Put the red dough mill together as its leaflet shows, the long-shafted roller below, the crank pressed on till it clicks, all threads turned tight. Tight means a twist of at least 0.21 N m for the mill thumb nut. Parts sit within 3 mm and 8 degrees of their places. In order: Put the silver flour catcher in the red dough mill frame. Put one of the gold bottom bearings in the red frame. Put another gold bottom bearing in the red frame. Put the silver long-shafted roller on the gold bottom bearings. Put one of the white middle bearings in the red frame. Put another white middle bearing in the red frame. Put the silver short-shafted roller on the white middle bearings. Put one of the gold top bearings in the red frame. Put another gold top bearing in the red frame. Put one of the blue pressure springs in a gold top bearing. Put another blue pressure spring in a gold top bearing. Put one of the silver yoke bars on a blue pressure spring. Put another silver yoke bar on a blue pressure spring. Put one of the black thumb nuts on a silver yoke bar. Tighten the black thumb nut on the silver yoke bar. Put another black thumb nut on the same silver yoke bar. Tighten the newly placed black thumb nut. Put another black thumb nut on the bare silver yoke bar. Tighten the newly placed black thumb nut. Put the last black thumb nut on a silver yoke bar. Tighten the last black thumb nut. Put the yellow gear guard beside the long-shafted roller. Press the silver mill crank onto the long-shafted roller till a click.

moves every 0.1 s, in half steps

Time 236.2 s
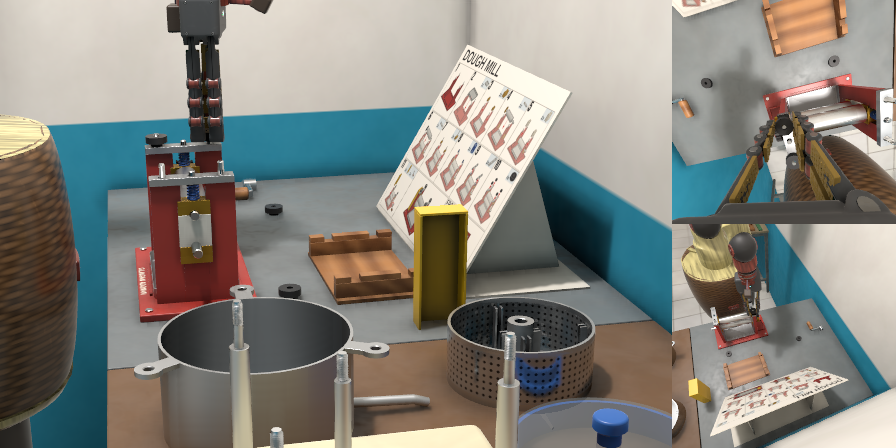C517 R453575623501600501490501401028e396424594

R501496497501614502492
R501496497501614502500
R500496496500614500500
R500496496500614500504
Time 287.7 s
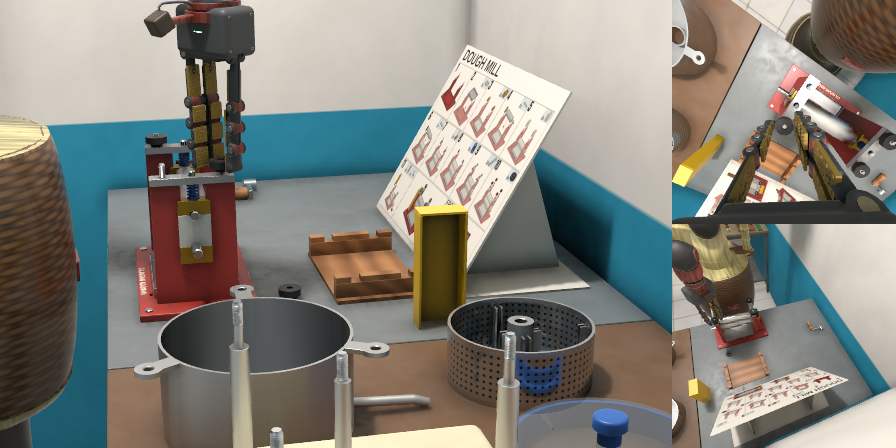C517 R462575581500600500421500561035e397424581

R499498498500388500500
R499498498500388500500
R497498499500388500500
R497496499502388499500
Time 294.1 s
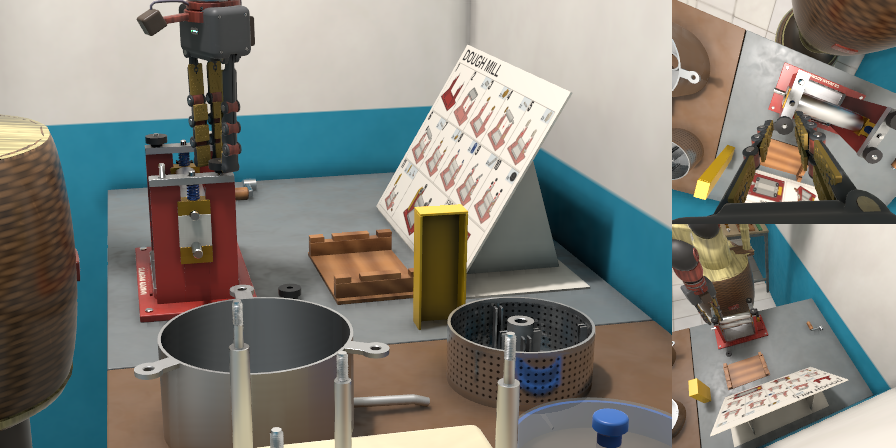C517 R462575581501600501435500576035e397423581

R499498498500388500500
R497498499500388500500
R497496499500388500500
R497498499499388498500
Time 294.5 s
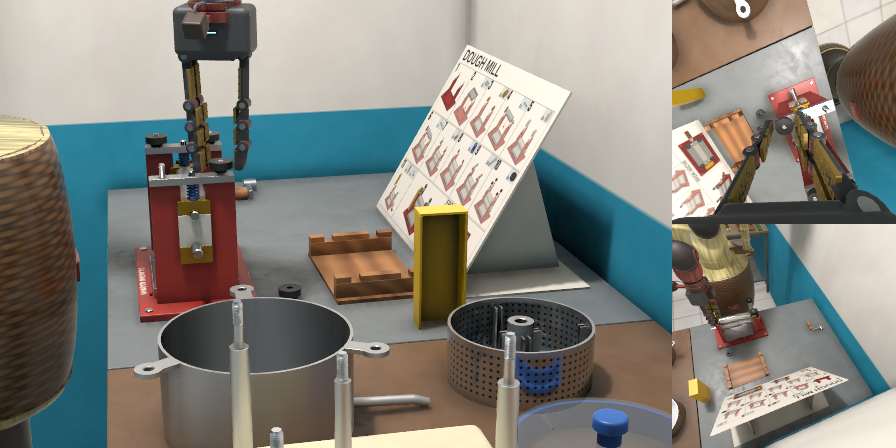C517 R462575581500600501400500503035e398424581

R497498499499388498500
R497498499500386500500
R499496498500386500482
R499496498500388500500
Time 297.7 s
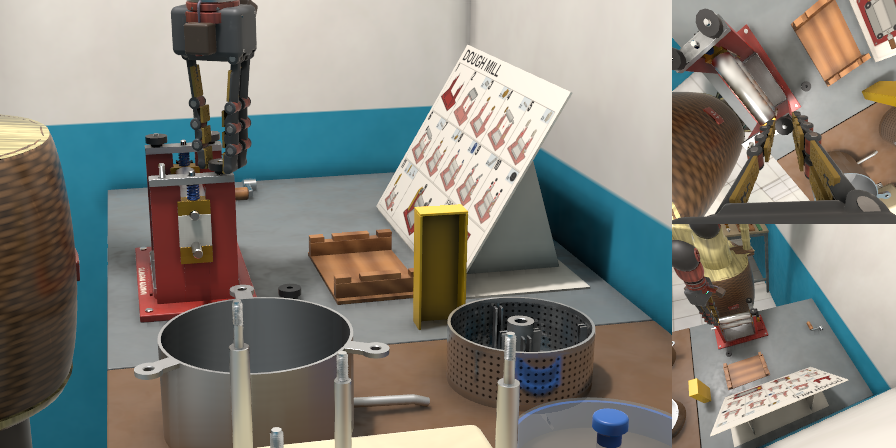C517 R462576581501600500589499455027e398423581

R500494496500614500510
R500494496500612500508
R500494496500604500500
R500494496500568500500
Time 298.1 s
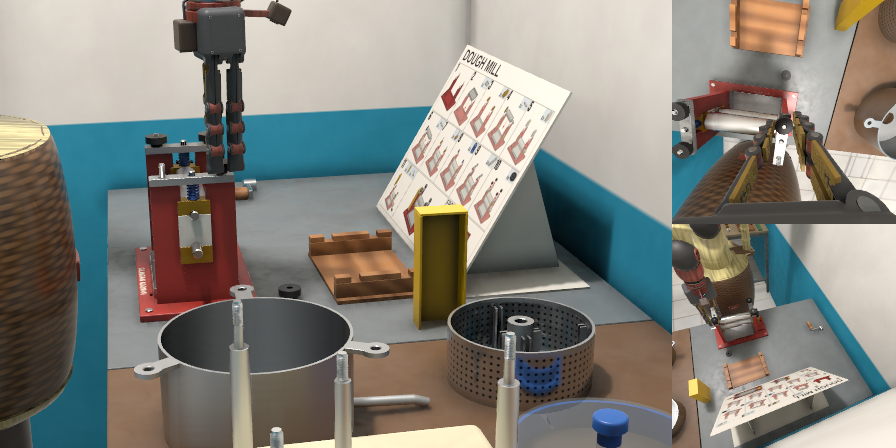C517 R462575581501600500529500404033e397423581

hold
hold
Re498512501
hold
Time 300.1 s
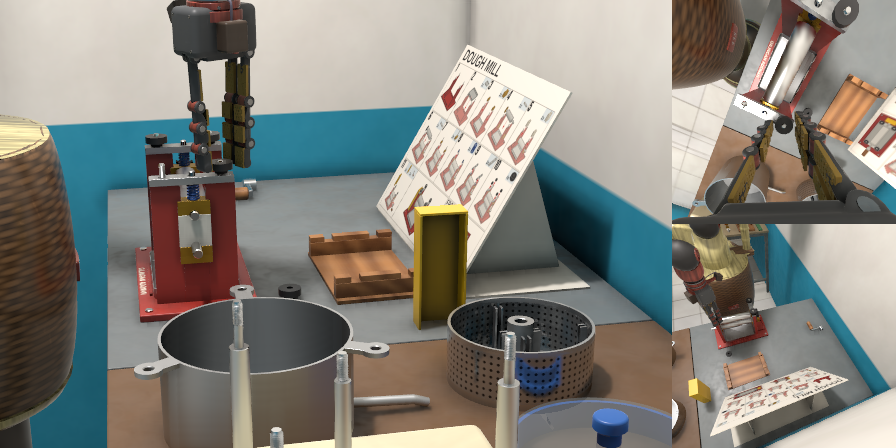C517 R462575581501600500568500573035e397424581

R499498498500388500500
R497498499500388500500
R497496499500386500500
R497496499500386500500
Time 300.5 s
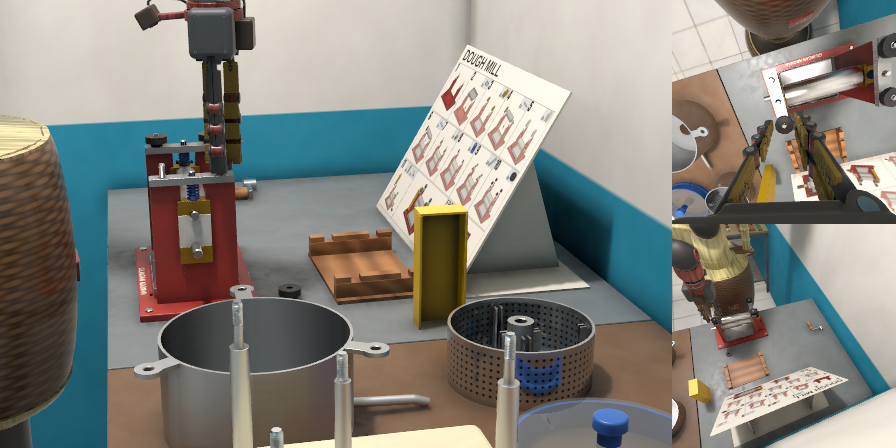C517 R462575581501600500492500600035e397424581

R499498498500388500500
R499498498500388500500
R497498499500388500500
R497496499500386500500
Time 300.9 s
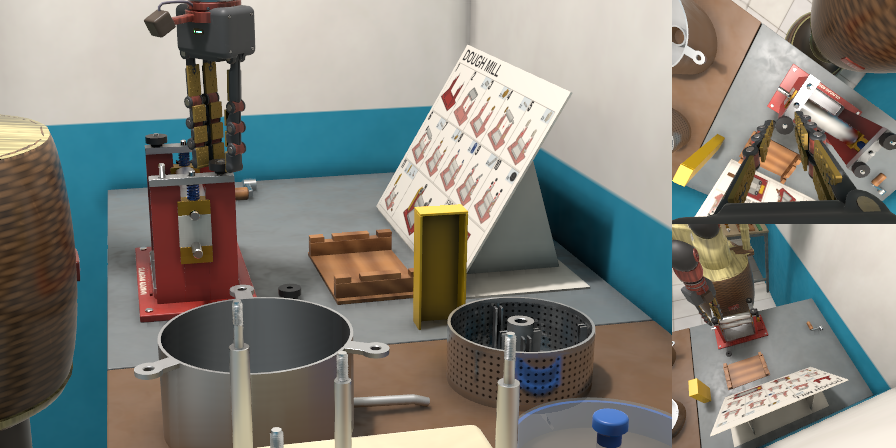C517 R462575581500600500421500561035e397424581

R497496499500386500500
R499498498500388500500
R499498498500388500500
R499498498502388499500
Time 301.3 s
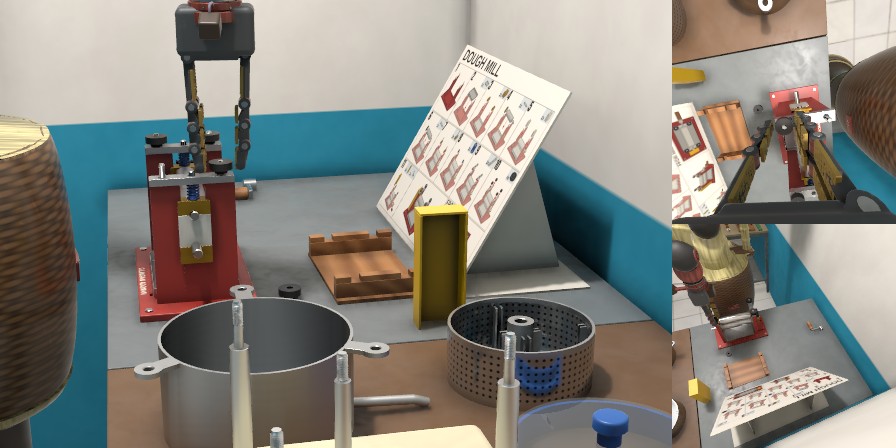C517 R462575581500600500402500482035e398424581

R497496499502388499500
R497496499499386498482
R497498499499386498500
R497498499500396500500
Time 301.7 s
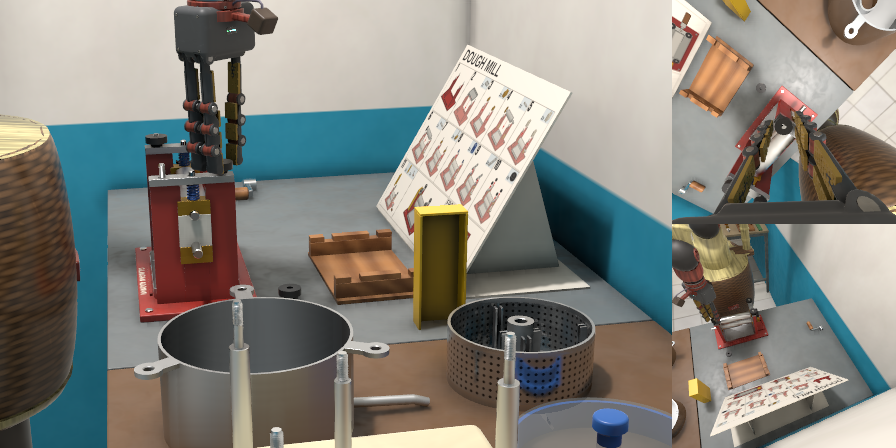C517 R462575581500600500448500415035e397424581

R499498498500434500500
R500496500500482500500
R497498499500542500500
R498496497500590500500
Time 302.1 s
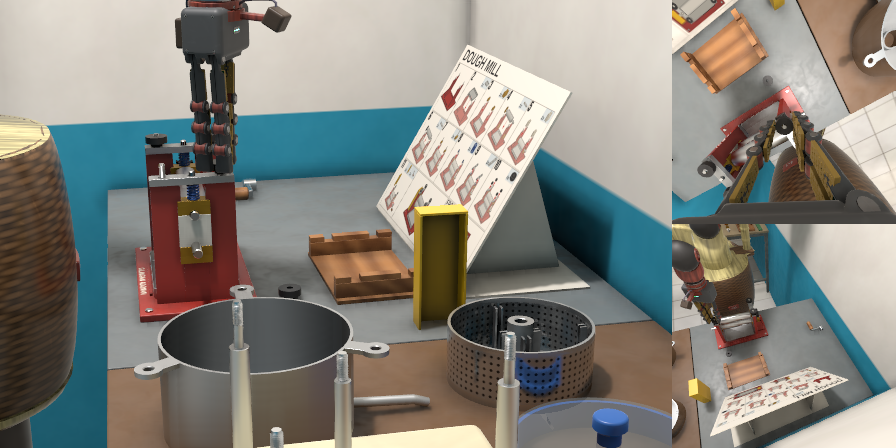C517 R462575581500600500462500407028e397424581

R498496497500610500500
R498496497500614500500
R498496497500614500500
R496496498500614500500
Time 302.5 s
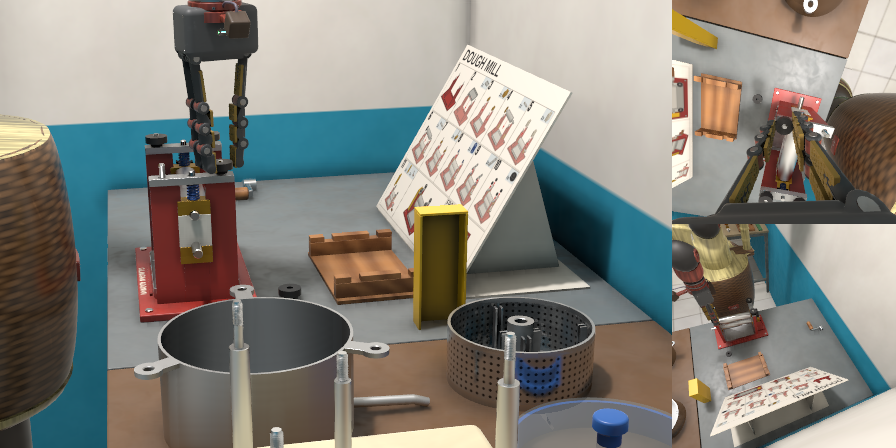C517 R462575581500600500407500464027e397424581

R497496499500614500500
R497496499500614500500
R497496499500614500500
R497496499500612500500
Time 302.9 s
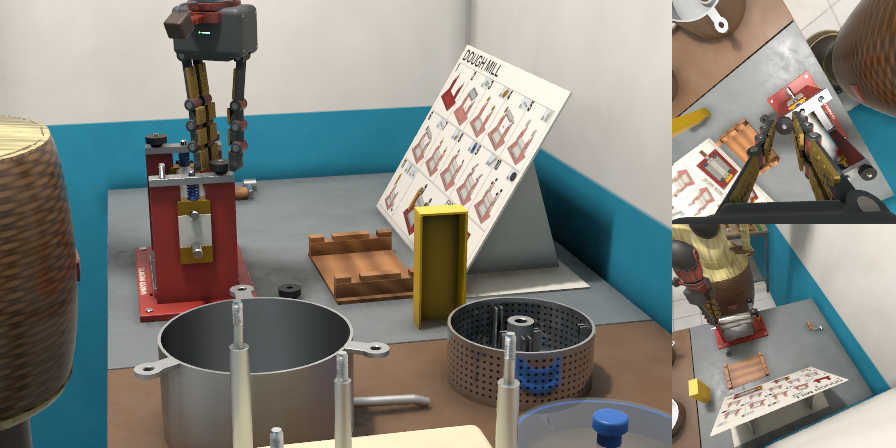C517 R462575581501600500411500546027e397424581

R499496498500612500500
R499496498500612500500
R500496500500614500500
R500496500500614500500
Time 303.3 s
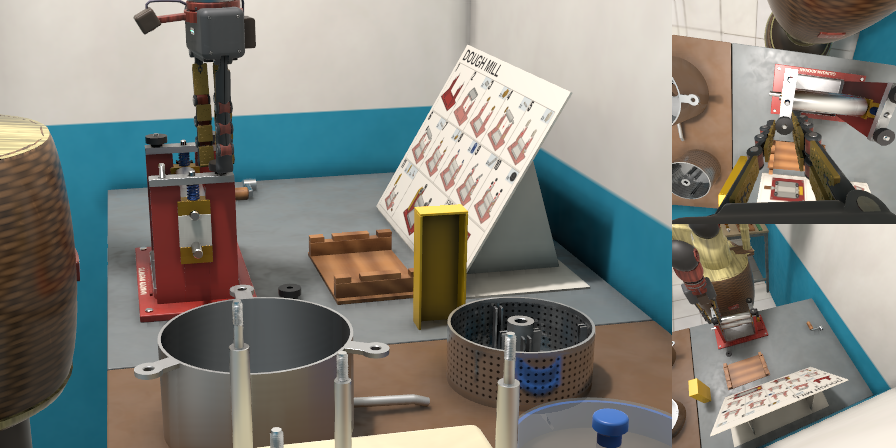C517 R462575581501600500474500597027e397424581

R500496500502612499500
R500496500502612499500
R502496499500614500500
R502496499500614500500
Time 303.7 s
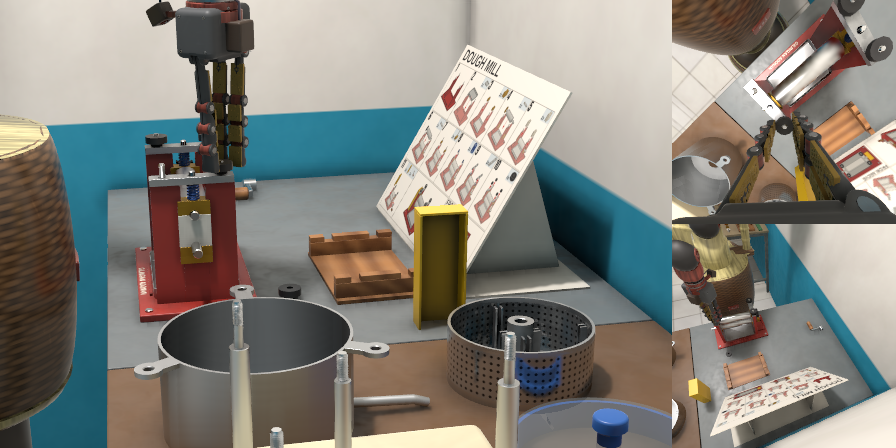C517 R462575581500600500555500584027e398424581

R501496497499612498500
R501496497499612498500
R501496497499614498500
R501496497500614500500
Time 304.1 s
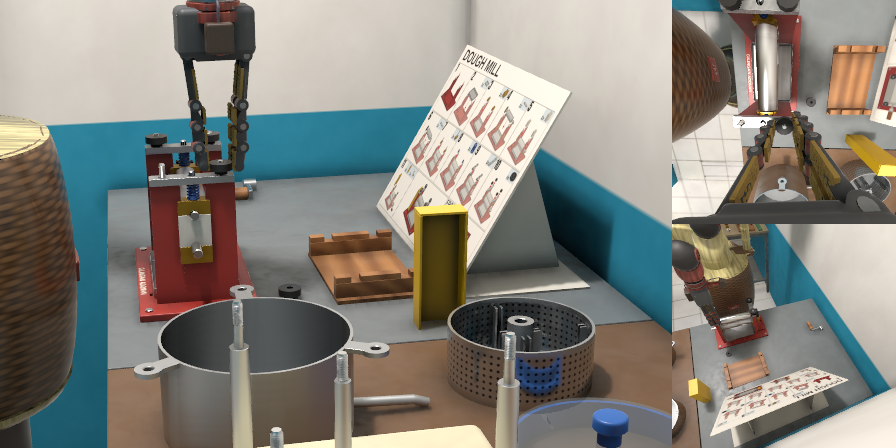C517 R462575581500600500599500516027e397424581

R501496497500612500500
R501496497500612500500
R500494496500614500500
R500494496500614500510
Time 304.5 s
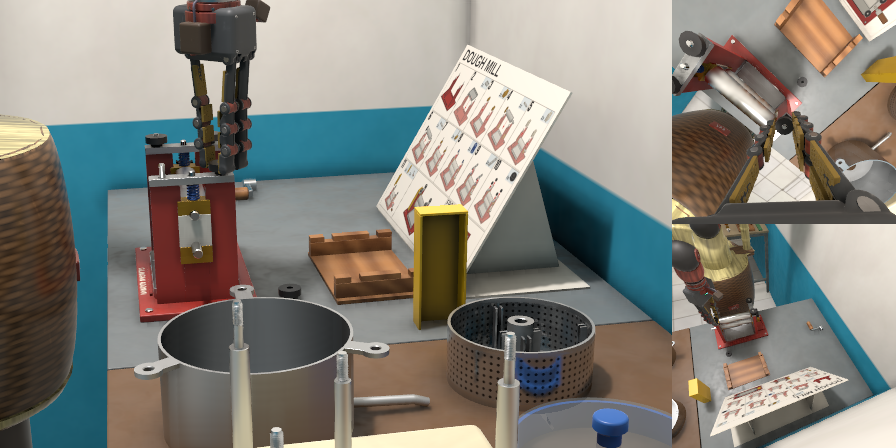C517 R462576581500600500578500437027e398424581

R500494496500614500508
R500494496500606500500
R500494496500566500500
R498496497500524500500
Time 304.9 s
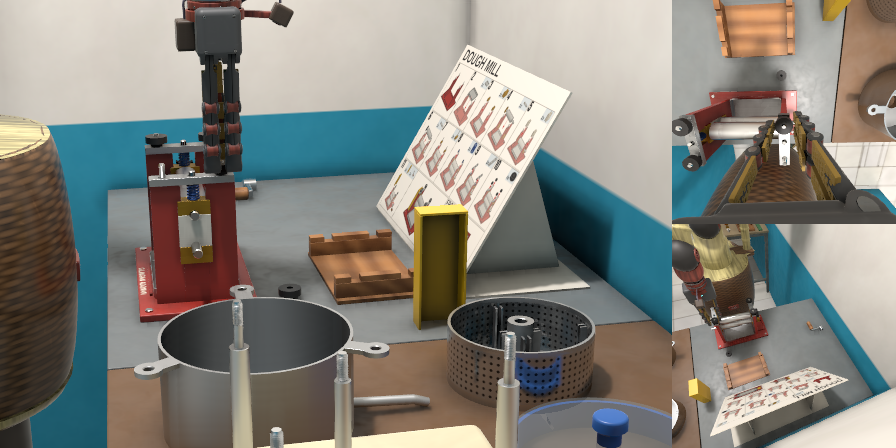C517 R462575581500600500519500402034e397424581

hold
hold
hold
hold
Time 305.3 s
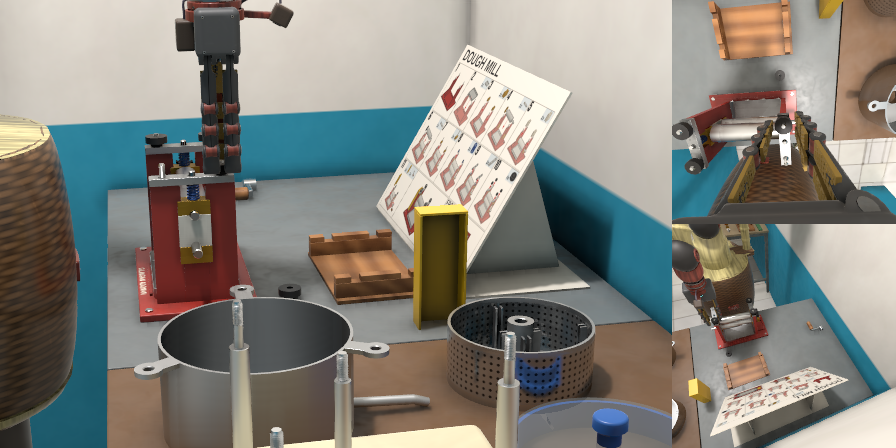C517 R462575581500600500518500402035e398424581

R499496498500456500500
R499496498500414500500
R499498498500396500500
R497498499500394500500
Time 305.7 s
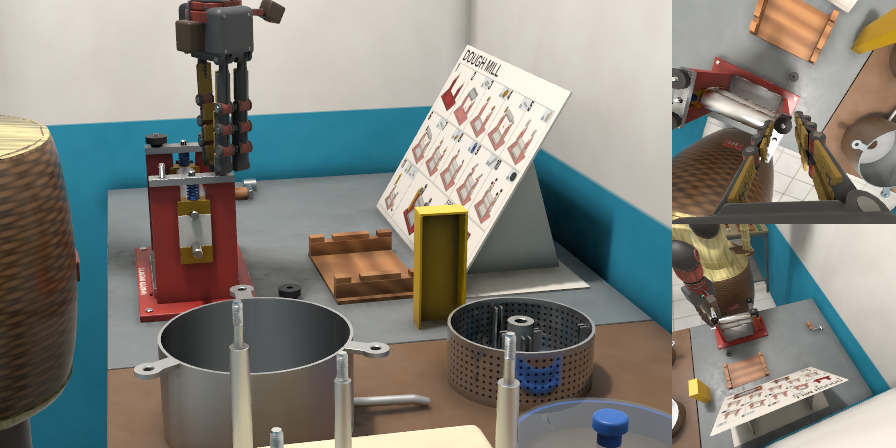C517 R462575581500600500570500429035e398424581

R497498499500394500500
R497496499500394500500
R497496499500394500500
R499498498502394499500
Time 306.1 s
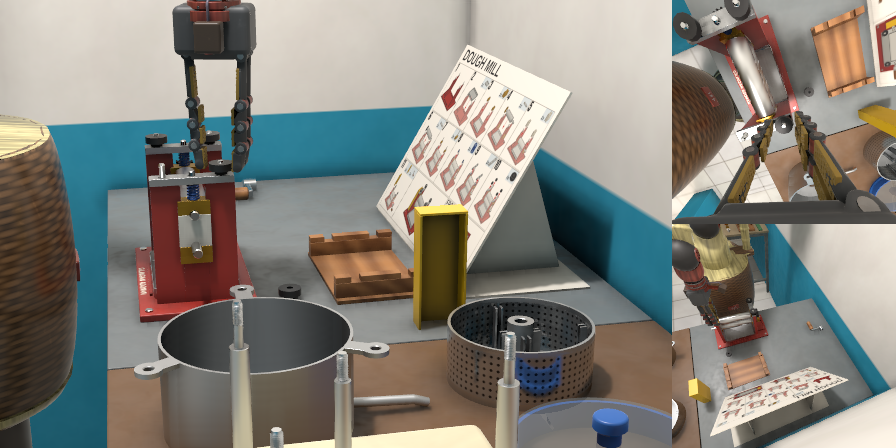C517 R462575581501600499600499500035e397424581

R499498498502396499500
R499498498500396500500
R499496498499394498500
R497496499500394500500
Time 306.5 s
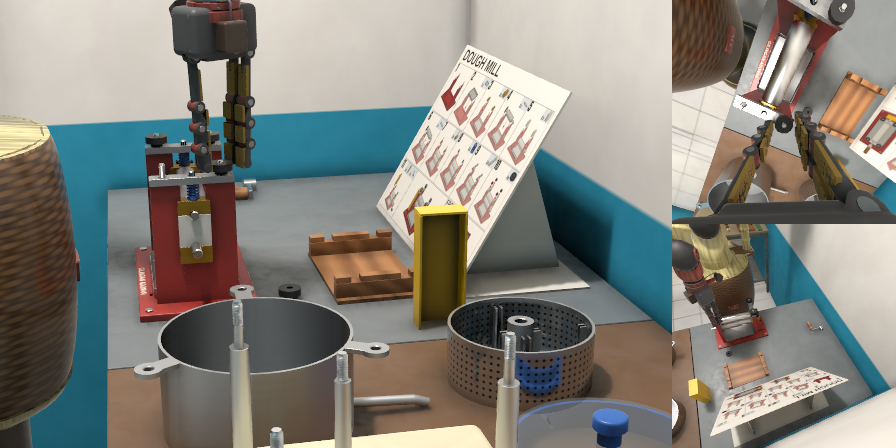C517 R462575581501600500571499570035e397423581

R497498499500394500500
R500498500500394500500
R499498498500394500500
R499496498500394500500
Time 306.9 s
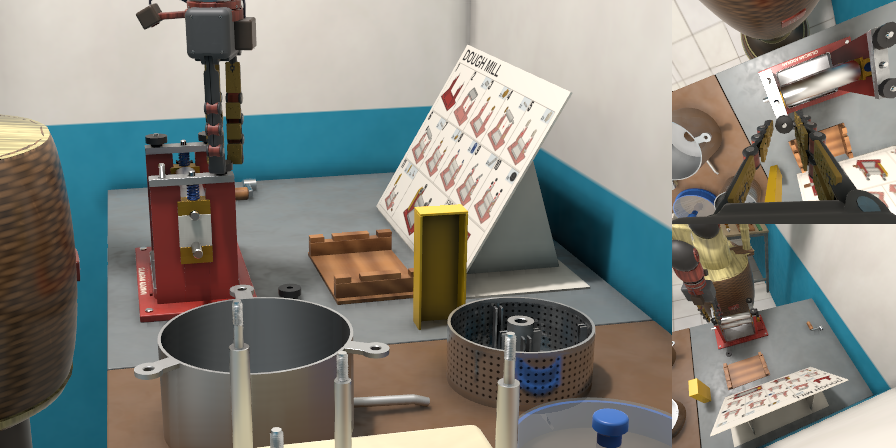C517 R462575581501600500501500600035e397424581

R497498499500394500500
R497498499500394500500
R497498499500396500500
R499496498500396500500
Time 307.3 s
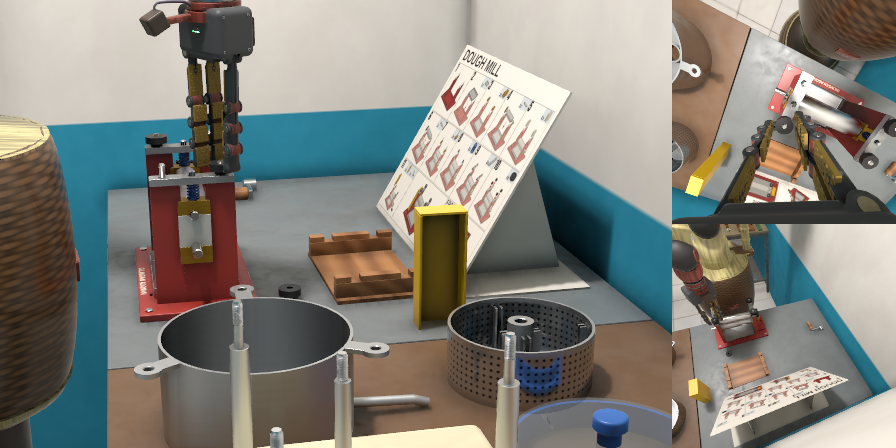C517 R462575581500600500430500572035e398424581

R499496498500394500500
R497498499502394499500
R497498499502394499500
R497498499499394498482
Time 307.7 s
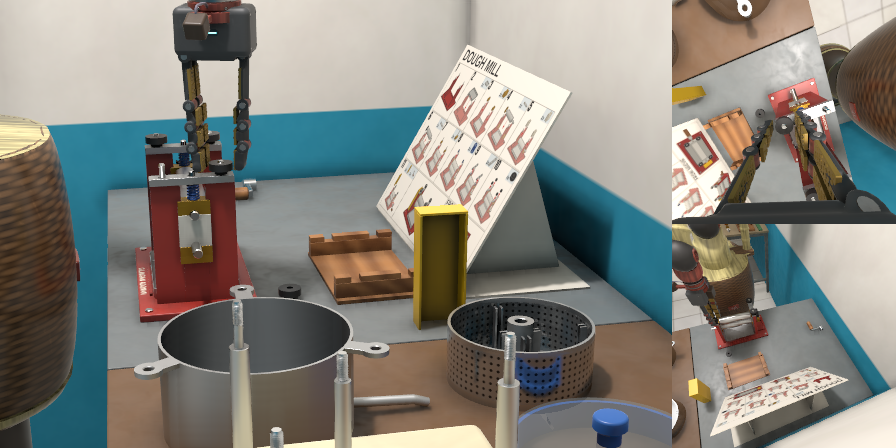C517 R462575581500600501400500501035e398424581

R499496498499394498500
R497496499500402500500
R499496498500438500500
R499498498500484500500
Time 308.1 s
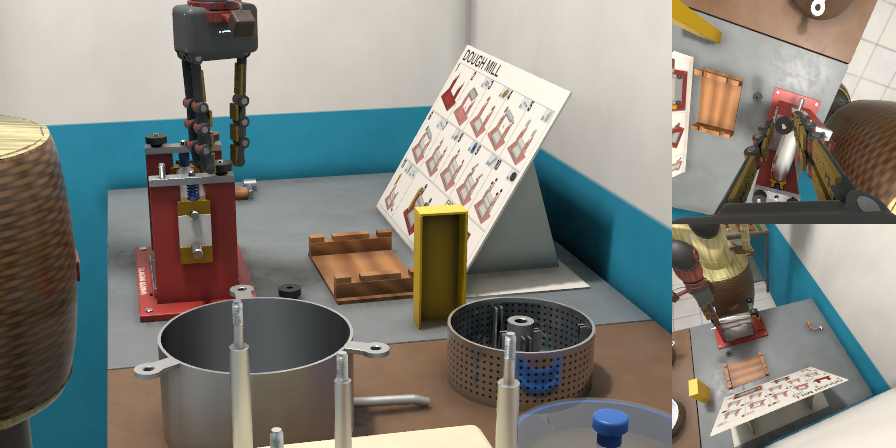C517 R462575581500600500415500448030e397424581

R497498499500540500500
R497498499500582500500
R499498498500602500500
R498498497500606500500
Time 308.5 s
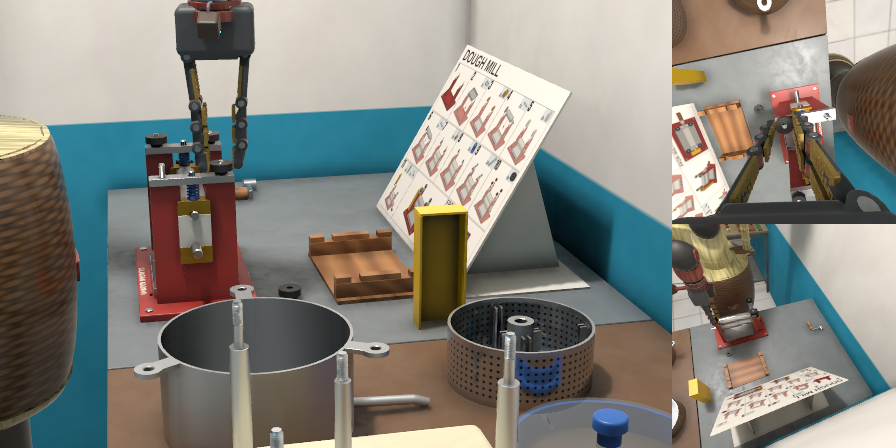C517 R462575581500600500400500504027e397424581

R498498497500606500500
R499498498500604500500
R499498498500604500500
R499498498500604500500
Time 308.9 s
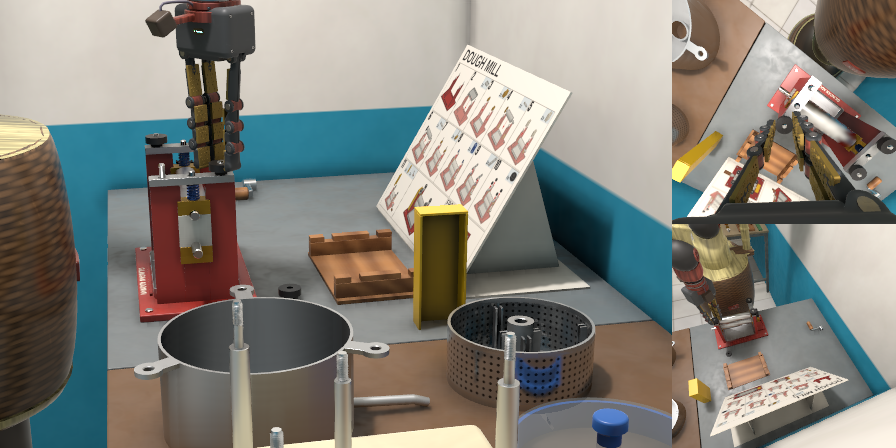C517 R462575581501600500431500573027e397424581

R499498498500604500500
R499498498500604500500
R499498498500606500500
R499498498500606500500
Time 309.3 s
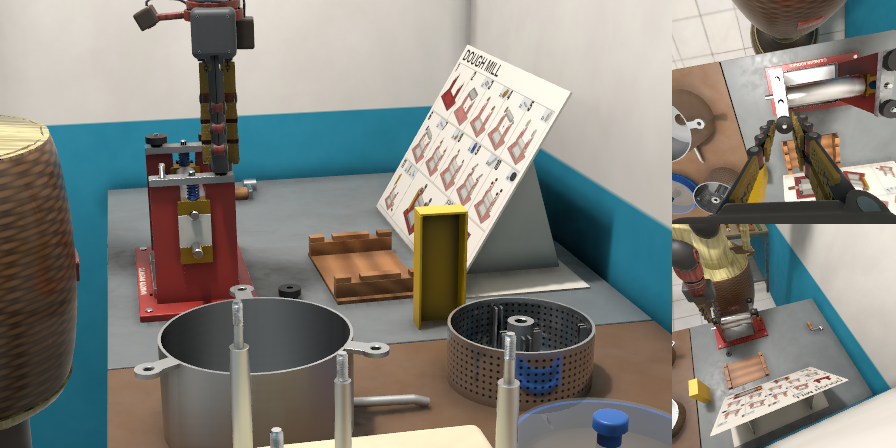C517 R462575581501600500502500600027e397424581

R499498498500604500500
R499498498500604500500
R500498500500604500500
R500498500500604500500
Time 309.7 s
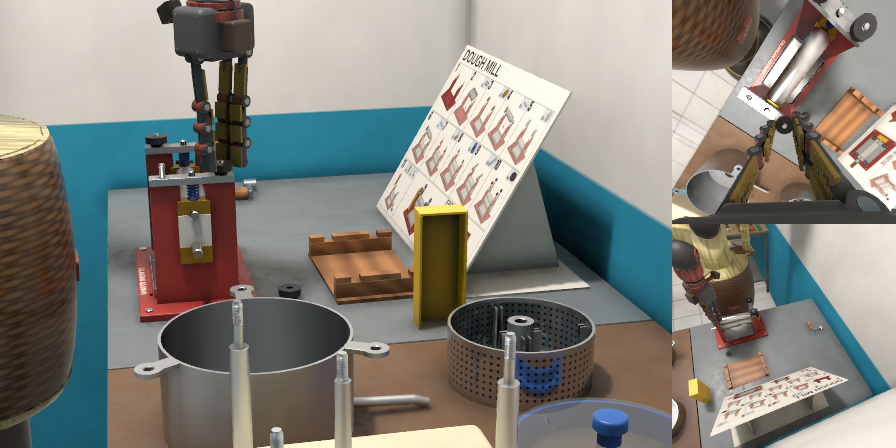C517 R462575581500600500570500571028e398424581

R499496498499606498500
R501496497501608497500
R501496495501608497500
R500496493500600500500
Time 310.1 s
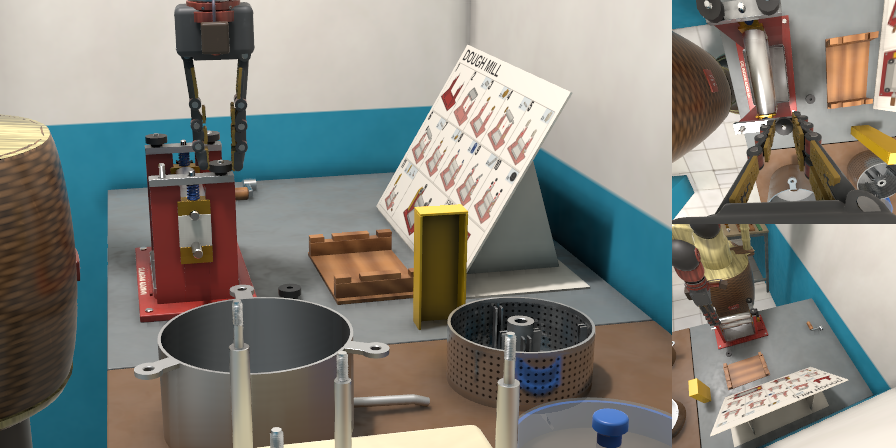C517 R462575582501600500600499504028e397423581

R500496493500566500500
hold
R501496497499508498500
hold
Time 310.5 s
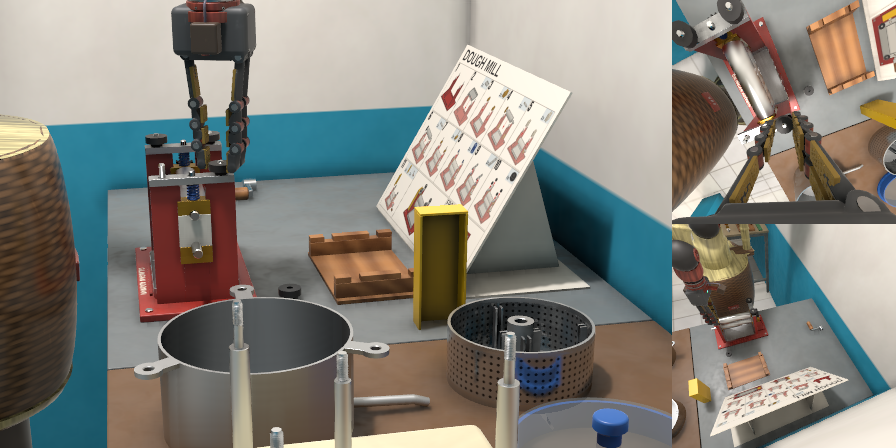C517 R462575581500600500599500483027e398424581

hold
R502496499499538498500
R502496499499572498500
R501496497500556500500
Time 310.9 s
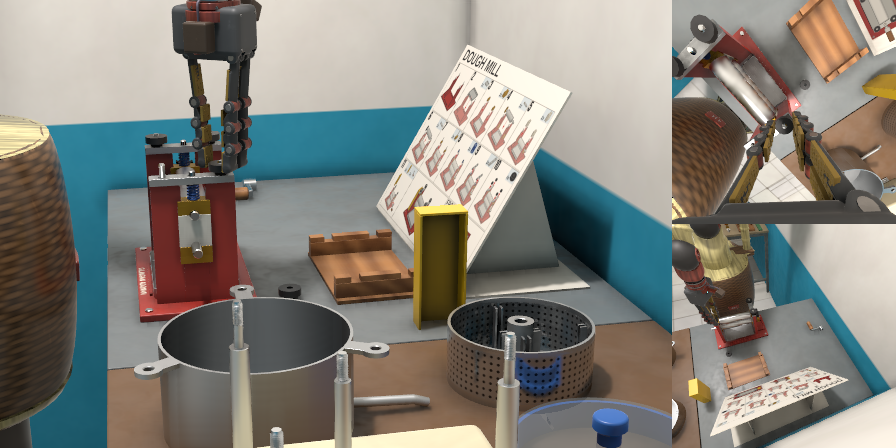C517 R462575581500600500589500454027e398424581

R500496496500522500500
hold
hold
R500496496499502498513
hold
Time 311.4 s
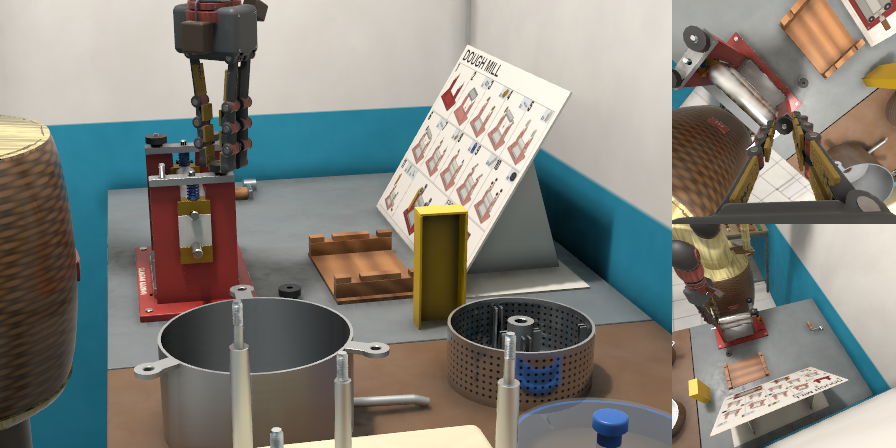C517 R462575581500600500587500451027e398424581

hold
hold
hold
R497498499
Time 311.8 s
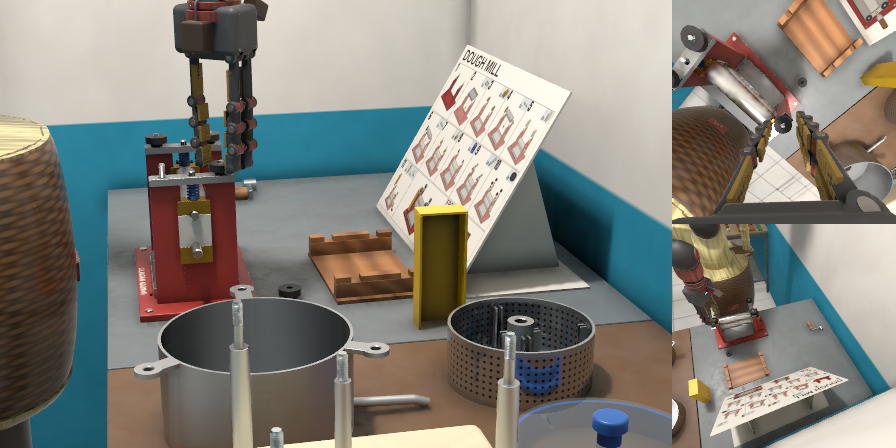C517 R462575581501600499587499450040e397423581

hold
hold
R503484501500494500506
R511466503500484500500
R530446508500462500500
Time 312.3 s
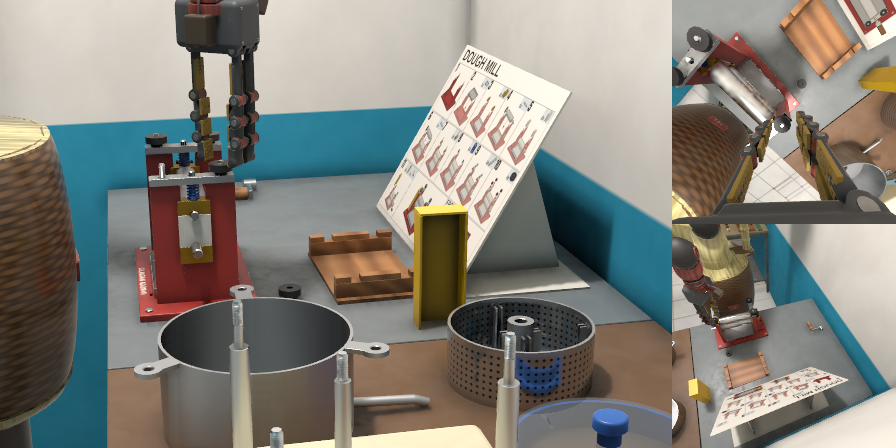C517 R463572581501600499589499455040e396423582

R548442514501438502500
R561468517501424502500
R563508516501418502500
R549542513503416501500
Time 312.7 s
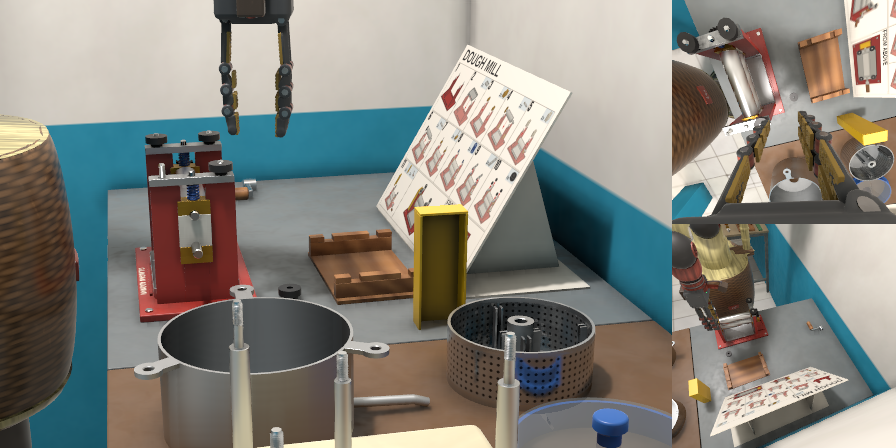C517 R475566585500600500600500505046e402423582

R532560507502416499500
R515568502501416497500
R508574502502416499500
R508580502502418499500
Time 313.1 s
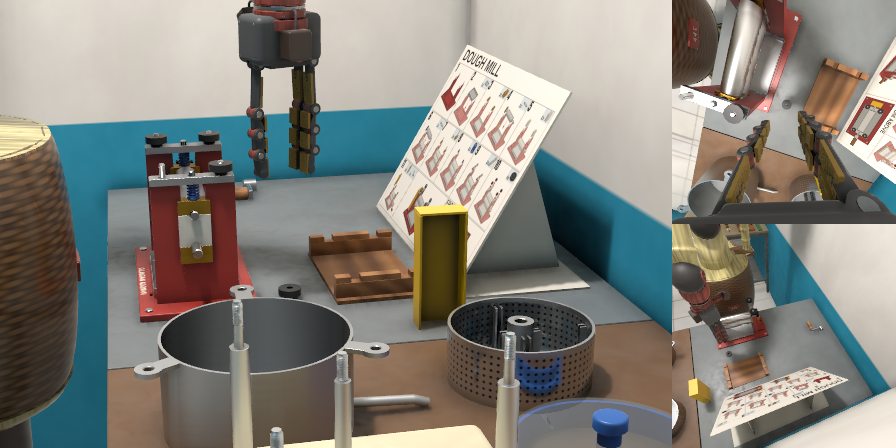C517 R481580586499600500578500563046e415430583

R505590501502420499500
R503596501501436497500
R499598498499458498500
R499586498499480498500
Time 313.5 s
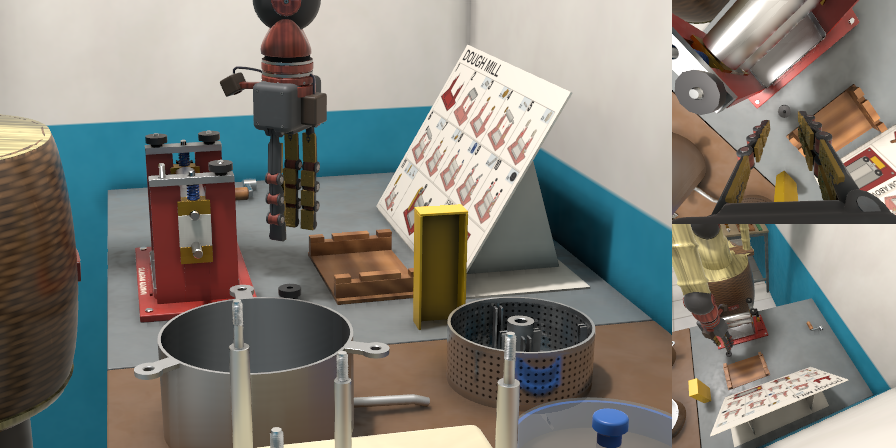C517 R482601586499600500541501591046e430441584

R497570499
R495546499
R495526499
R497510499
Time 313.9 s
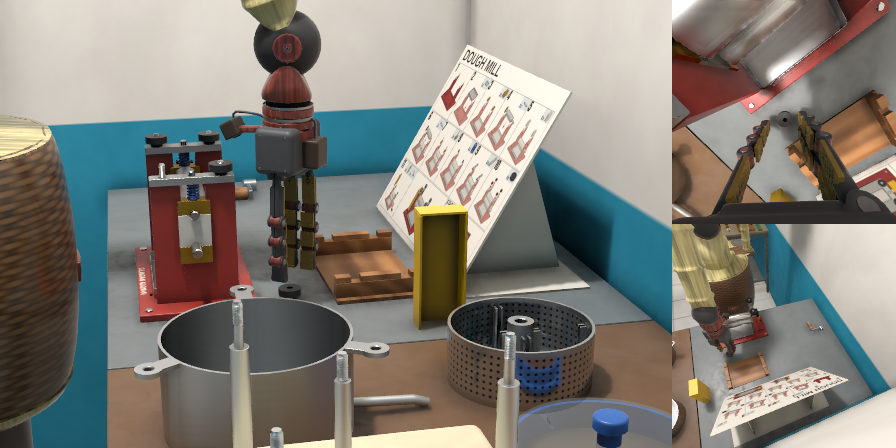C517 R482613586499600500538501592046e438449584

hold
hold
R498510501501498497500
R498524504
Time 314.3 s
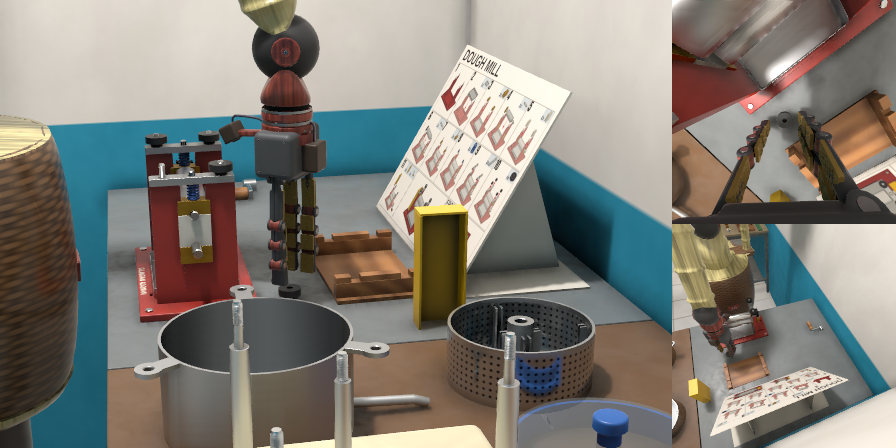C517 R482614586500600500538500592046e438450584

R497526502
R498518501
R497508499
R497502499
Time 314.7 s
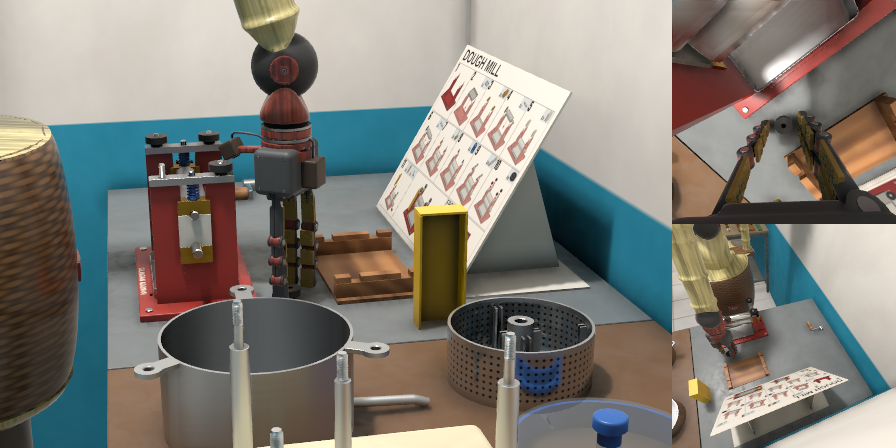C517 R482619587500600500538500593046e441453585

hold
R499496498500500500473
hold
hold
